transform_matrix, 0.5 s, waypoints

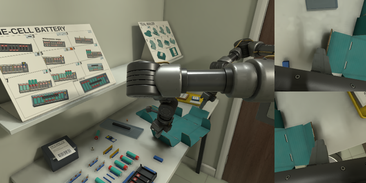R 504 -150 61, 30 12 -95, 6 -99 -11, 0. L 480 291 61, 32 -9 -95, 5 -99 11, 0. Base. Camera -9 839 613, 70 -59 -39, -64 -77 0
right matrix: 0.953 0.056 0.299 0.504 0.021 -0.993 0.120 -0.150 0.304 -0.108 -0.947 0.061; gripper: 0.000
left matrix: 0.948 0.053 0.315 0.480 0.085 -0.993 -0.087 0.291 0.308 0.109 -0.945 0.061; gripper: 0.000
base: 0.000 0.000 0.000

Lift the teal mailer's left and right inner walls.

right matrix: 0.953 0.052 0.298 0.505 0.002 -0.986 0.166 -0.142 0.302 -0.158 -0.940 0.061
left matrix: 0.948 0.052 0.314 0.482 0.094 -0.988 -0.121 0.285 0.304 0.144 -0.942 0.061
base: 0.000 0.000 0.001
